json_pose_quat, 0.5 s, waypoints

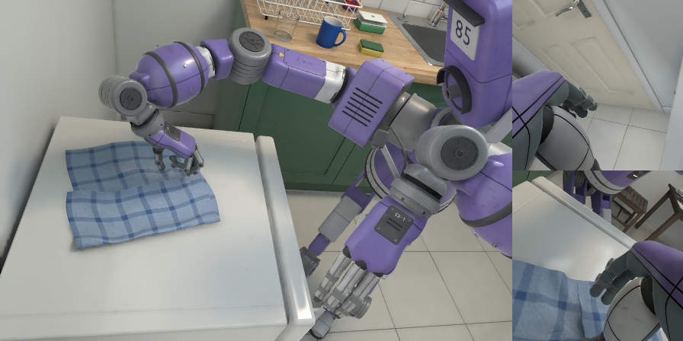R 453 -448 895, -1 1 -100, -66 75 1, 47, tips 15 15 124, 23 78 125, 6 77 125, -10 40 65. L 531 -34 1070, 0 0 -100, -100 0 0, 96, tips 15 12 123, 21 -106 124, 4 -106 125, -13 -107 122. Camera 872 -67 1510, -64 -29 -71, -59 77 23
{"right": {"position": [0.453, -0.448, 0.895], "rotation": [0.002, 0.351, -0.936, -0.007], "gripper": 0.047, "thumb": [0.015, 0.015, 0.124], "index": [0.023, 0.078, 0.125], "middle": [0.006, 0.077, 0.125], "ring": [-0.010, 0.040, 0.065]}, "left": {"position": [0.531, -0.034, 1.070], "rotation": [0.000, -0.707, 0.707, 0.000], "gripper": 0.096, "thumb": [0.015, 0.012, 0.123], "index": [0.021, -0.106, 0.124], "middle": [0.004, -0.106, 0.125], "ring": [-0.013, -0.107, 0.122]}}

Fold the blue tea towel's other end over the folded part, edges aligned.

{"right": {"position": [0.436, -0.467, 0.910], "rotation": [0.003, 0.225, -0.974, -0.011], "gripper": 0.037, "thumb": [0.015, 0.022, 0.124], "index": [0.023, 0.073, 0.125], "middle": [0.006, 0.071, 0.125], "ring": [-0.010, 0.040, 0.066]}, "left": {"position": [0.531, -0.034, 1.069], "rotation": [0.000, -0.708, 0.707, 0.000]}}
